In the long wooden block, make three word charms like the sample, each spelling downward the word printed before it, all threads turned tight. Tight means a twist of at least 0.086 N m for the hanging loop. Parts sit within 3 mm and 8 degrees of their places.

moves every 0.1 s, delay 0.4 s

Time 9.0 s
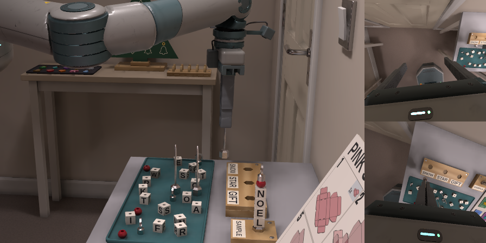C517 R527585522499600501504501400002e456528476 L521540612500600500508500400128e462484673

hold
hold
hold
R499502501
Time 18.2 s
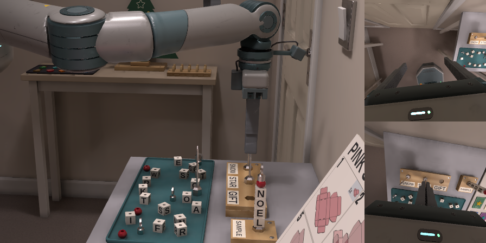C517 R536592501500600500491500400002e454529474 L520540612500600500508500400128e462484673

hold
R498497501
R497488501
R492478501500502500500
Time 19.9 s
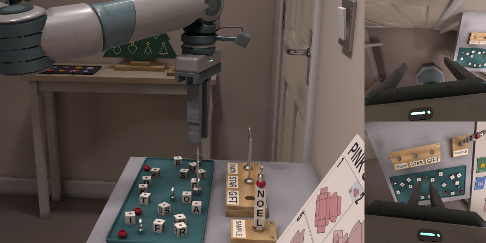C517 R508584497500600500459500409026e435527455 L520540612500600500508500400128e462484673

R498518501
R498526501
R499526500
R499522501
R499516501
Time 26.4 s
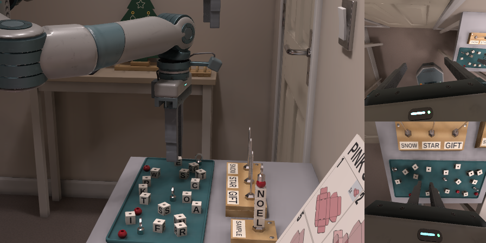C517 R494600512501600500475500403026e432534454 L520540612500600500508500400128e462484673

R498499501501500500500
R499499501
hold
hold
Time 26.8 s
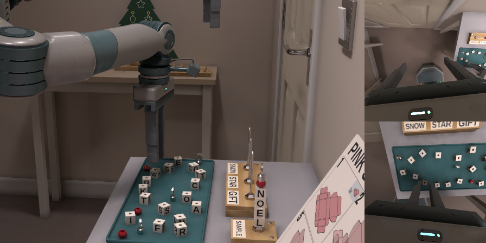C517 R485604520500600499471499404026e432536454 L520540612500600500508500400128e462484673

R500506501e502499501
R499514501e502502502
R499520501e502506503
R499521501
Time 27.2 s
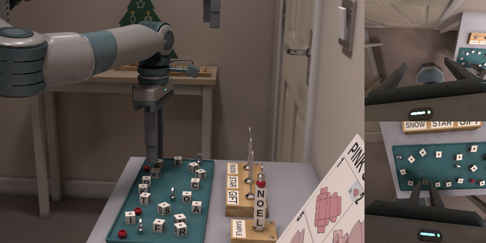C517 R485604520500600500471500404026e432536454 L520540612500600500508500400128e462484673

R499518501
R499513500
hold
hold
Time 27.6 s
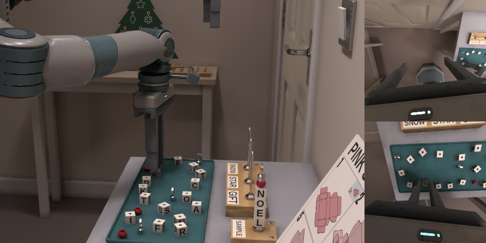C517 R485609520500600500471500404026e432536454 L520540612500600500508500400128e462484673

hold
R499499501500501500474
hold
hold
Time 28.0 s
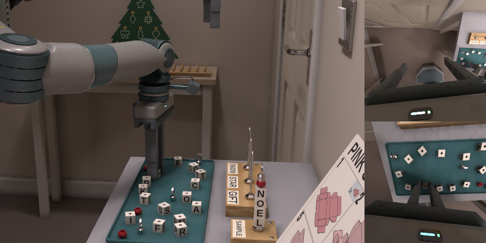C517 R485613520500600500471500404026e432539454 L520540612500600500508500400128e462484673

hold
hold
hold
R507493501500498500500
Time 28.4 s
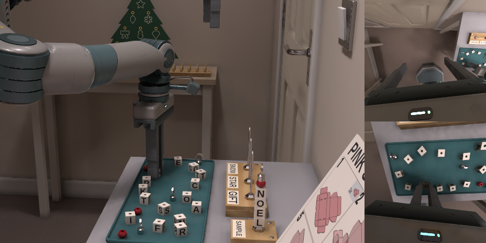C517 R485613520500600500470500405017e432539454 L520540612500600500508500400128e462484673

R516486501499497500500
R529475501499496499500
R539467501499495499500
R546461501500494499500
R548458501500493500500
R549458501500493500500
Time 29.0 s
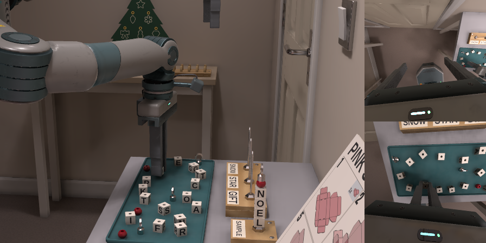C517 R488611520500600500472500404017e433538455 L520540612500600500508500400128e462484673

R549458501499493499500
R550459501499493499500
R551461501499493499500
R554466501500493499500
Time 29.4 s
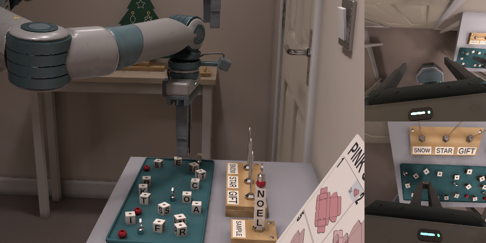C517 R503599520500600500479500402017e441535460 L521540612500600500508500400128e462484673

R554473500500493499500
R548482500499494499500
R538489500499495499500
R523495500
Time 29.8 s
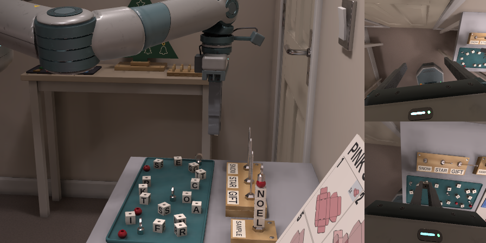C517 R520586520499600500486500401017e450529469 L520540612500600500508500400128e462484673

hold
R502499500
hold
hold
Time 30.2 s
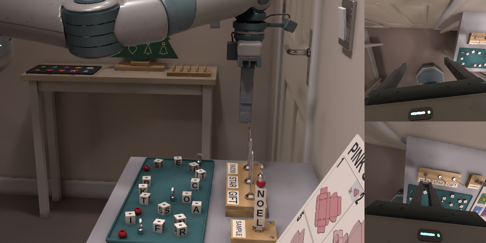C517 R536580520499600500493500400017e460525481 L521540612500600500508500400128e462484673

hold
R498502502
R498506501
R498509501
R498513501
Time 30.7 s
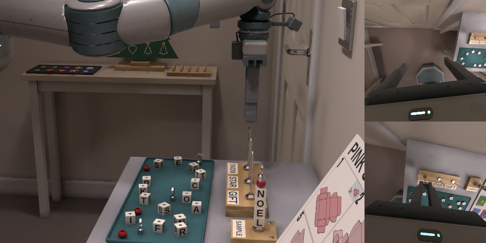C517 R537580520500600500494500400017e461524483 L520540612500600500508500400128e462484673

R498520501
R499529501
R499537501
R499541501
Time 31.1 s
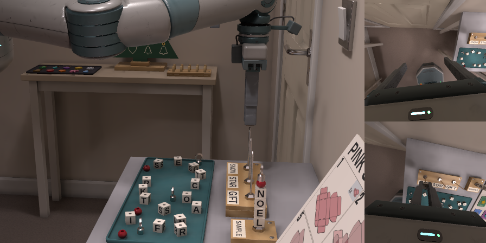C517 R537583520500600500494500400017e461525483 L520540612500600500508500400128e462484673

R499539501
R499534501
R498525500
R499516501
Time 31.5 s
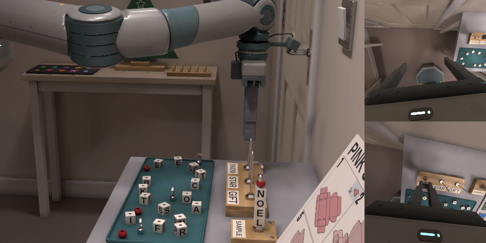C517 R537593520500600500494500400017e461529483 L520540612500600500508500400128e462484673

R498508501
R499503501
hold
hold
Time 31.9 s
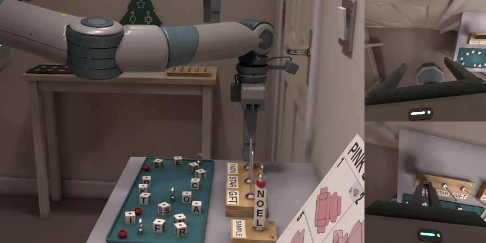C517 R537604520500600500494500400017e460535483 L521540612500600500508500400128e462484673

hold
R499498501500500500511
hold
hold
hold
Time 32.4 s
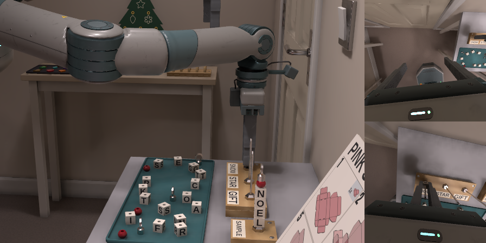C517 R537606520500600500494500400017e460536483 L520540612500600500508500400128e462484673

R498493501
R496484501
R486478499
R468480494
